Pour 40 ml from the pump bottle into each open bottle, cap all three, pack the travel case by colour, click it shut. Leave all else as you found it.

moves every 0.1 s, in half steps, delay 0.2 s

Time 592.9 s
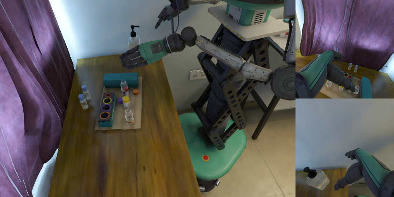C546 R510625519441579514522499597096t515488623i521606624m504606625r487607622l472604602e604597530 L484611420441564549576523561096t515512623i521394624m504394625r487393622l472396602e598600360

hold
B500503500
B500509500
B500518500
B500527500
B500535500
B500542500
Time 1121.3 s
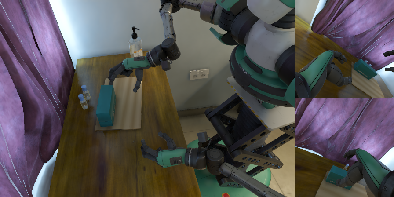C546 R473628395454587480411454504080t515499624i524594625m506594625r490540566l478539559e524586488 L498655352449524583585500553054t515488625i524418626m506419625r490460566l478461559e602622270

hold
hold
hold
hold
hold
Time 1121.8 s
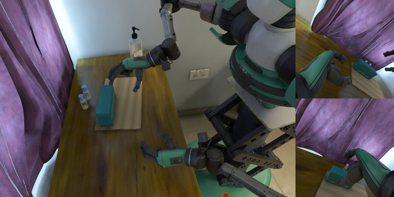C546 R473628395454587480411454504080t515499624i524594625m506594625r490540566l478539559e524586488 L498655352449524583585500553054t515488625i524418626m506419625r490460566l478461559e602622270

hold
hold
hold
hold
hold
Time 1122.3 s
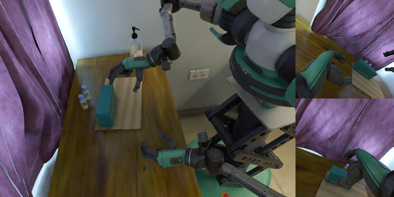C546 R473628395454587480411454504080t515499624i524594625m506594625r490540566l478539559e524586488 L498655352449524583585500553054t515488625i524418626m506419625r490460566l478461559e602622270

hold
hold
hold
hold
hold
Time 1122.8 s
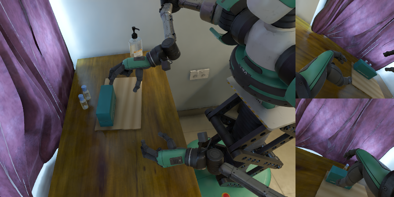C546 R473628395454587480411454504080t515499624i524594625m506594625r490540566l478539559e524586488 L498655352449524583585500553054t515488625i524418626m506419625r490460566l478461559e602622270

hold
hold
hold
hold
hold
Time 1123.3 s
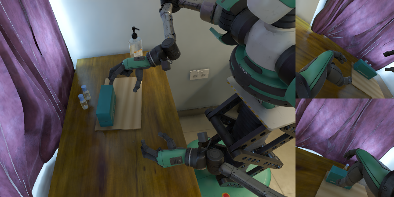C546 R473628395454587480411454504080t515499624i524594625m506594625r490540566l478539559e524586488 L498655352449524583585500553054t515488625i524418626m506419625r490460566l478461559e602622270

hold
hold
hold
hold
hold
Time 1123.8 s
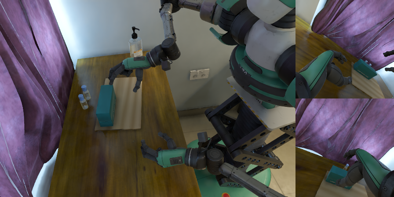C546 R473628395454587480411454504080t515499624i524594625m506594625r490540566l478539559e524586488 L498655352449524583585500553054t515488625i524418626m506419625r490460566l478461559e602622270

hold
hold
hold
hold
hold
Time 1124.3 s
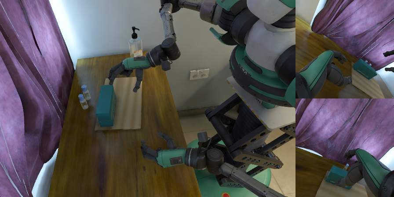C546 R473628395454587480411454504080t515499624i524594625m506594625r490540566l478539559e524586488 L498655352449524583585500553054t515488625i524418626m506419625r490460566l478461559e602622270

hold
hold
hold
hold
hold
